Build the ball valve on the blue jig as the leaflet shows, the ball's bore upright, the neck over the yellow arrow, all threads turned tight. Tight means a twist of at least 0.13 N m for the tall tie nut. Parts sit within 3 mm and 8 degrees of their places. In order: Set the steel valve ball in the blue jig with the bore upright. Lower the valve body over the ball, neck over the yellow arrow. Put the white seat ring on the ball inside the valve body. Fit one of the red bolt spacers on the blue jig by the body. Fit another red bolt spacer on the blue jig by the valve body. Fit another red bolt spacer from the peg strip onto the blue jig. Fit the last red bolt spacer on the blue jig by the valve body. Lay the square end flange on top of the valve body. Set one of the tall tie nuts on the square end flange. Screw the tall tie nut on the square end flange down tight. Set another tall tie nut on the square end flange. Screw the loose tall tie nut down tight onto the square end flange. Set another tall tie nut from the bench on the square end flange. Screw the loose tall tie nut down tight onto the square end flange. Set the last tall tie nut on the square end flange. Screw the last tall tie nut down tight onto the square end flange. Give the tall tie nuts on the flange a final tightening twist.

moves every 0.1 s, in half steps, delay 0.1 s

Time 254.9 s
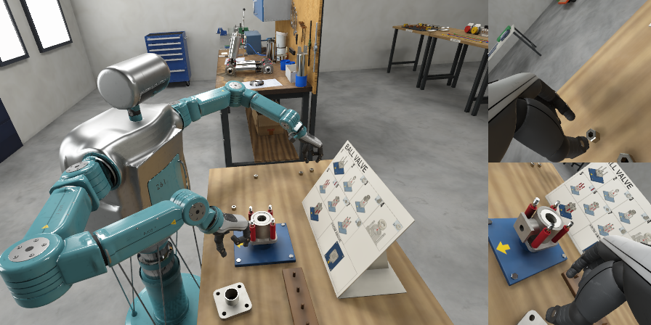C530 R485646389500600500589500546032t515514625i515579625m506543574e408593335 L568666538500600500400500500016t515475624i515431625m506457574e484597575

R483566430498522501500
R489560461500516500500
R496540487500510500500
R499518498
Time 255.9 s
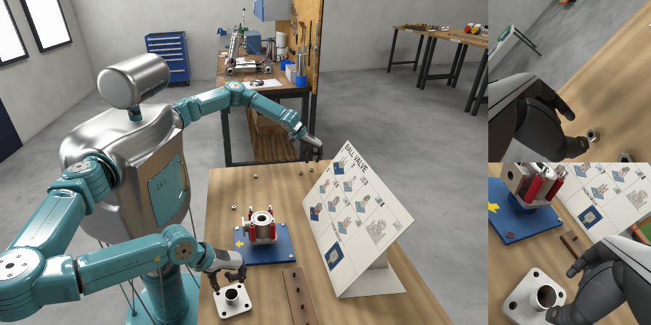C530 R482660376499600500595501532032t515514625i515579625m506543574e397599333 L569666538500600500400500500016t515475624i515431625m506457574e484597575

R502544501t500507500i500495500e508506500
R501552502i500495500e513508501
R501544502t500503499
R501532502t501509498i501492498m500500498
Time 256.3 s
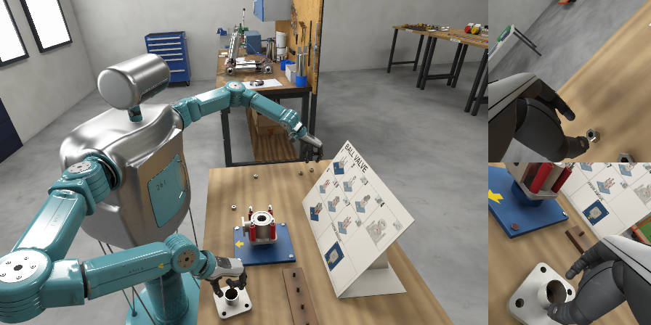C530 R482668377500600500595500532024t515520625i515575626m506543574e399601334 L569666538500600500400500500016t515475624i515431625m506457574e484597575

R500518500t500502500i500497500m501500500
Rt500507499i500494499m500500499
Rt501511498i501490498m500500497
Rt500513497i501489497
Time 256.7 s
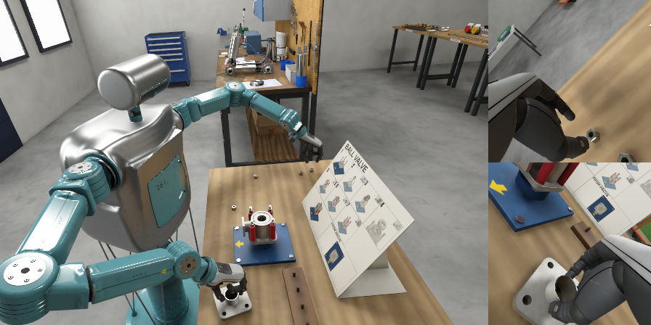C530 R482673377500600500595500532021t515522624i515572625m506543573e400602334 L568666538500600500400500500016t515475624i515431625m506457574e484597576

Rt501516496i502485497m500500497
Rt501517496m500500497
Rt501518496i502484496m500500497
Rm500500497
